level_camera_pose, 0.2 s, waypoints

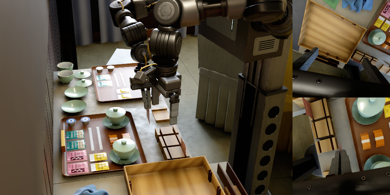R 4 807 1376, 12 94 -33, -98 6 -20, 3. L 51 604 1003, 0 100 0, -39 0 92, 110. Base. Camera 949, 0 49 87, 100 0 0
R501702594512594467402506480003 L513651501500600500461500592110 B500500500

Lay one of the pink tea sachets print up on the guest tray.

R494703609515594468402509480004
